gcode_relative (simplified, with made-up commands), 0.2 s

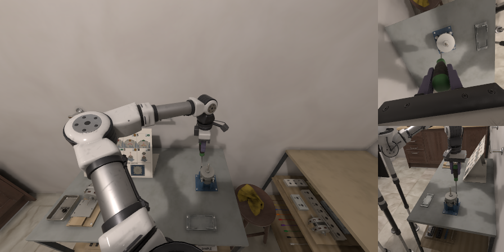R 667 -189 268, -1 0 -100, -95 32 0, 29. Base. Camera 255 -20 707, 79 -19 -58, -23 -97 0

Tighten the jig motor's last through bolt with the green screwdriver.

G91 G1 X0.3 Y-0.1 Z-3.9 A0.1 B0.0 C13.3 S0.0
